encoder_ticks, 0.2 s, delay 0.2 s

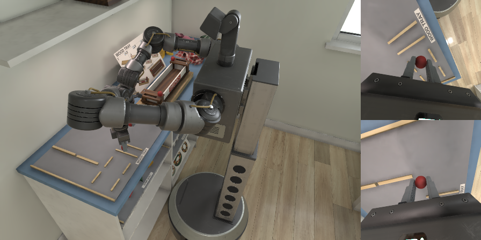R joints 102 -14 -117 81 -62 16 100, 484 73 72, 0 0 -100, -100 7 0, 27. L joints 114 37 -125 131 -63 2 -141, 412 263 112, 0 0 -100, -65 76 0, 27. Torso joints 724. Base. Camera -42 891 948, 22 -71 -67, -95 -32 3
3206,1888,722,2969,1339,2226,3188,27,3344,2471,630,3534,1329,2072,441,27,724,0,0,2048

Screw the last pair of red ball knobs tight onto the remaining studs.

3206,1891,722,2970,1340,2225,3186,0,3343,2466,631,3531,1329,2073,444,0,724,0,0,1987
